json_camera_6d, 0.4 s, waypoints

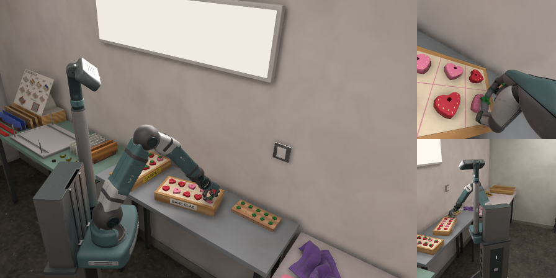R 11 312 1621, -9 87 49, 82 -21 52, 6, tips 18 32 107, 18 61 108, 6 45 63. Camera 1081, 6 -89 -46
{"arm": {"position": [0.011, 0.312, 1.621], "rotation": [-0.559, -0.449, 0.697, 0.825, -0.212, 0.525], "gripper": 0.006, "thumb": [0.018, 0.032, 0.107], "index": [0.018, 0.061, 0.108], "middle": [0.006, 0.045, 0.063]}}

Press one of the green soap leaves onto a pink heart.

{"arm": {"position": [0.011, 0.315, 1.623], "rotation": [-0.546, -0.454, 0.704, 0.833, -0.205, 0.513], "gripper": 0.000, "thumb": [0.018, 0.037, 0.105], "index": [0.019, 0.054, 0.105], "middle": [0.006, 0.044, 0.064]}}
